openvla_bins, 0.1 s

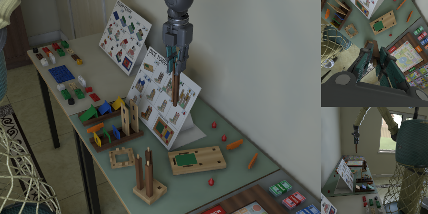R 51 -131 1309, -1 82 58, 83 33 -45, 17. Base. Camera 1140, -2 -81 -58

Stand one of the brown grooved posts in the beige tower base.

131 125 132 128 141 138 0 128 128 128
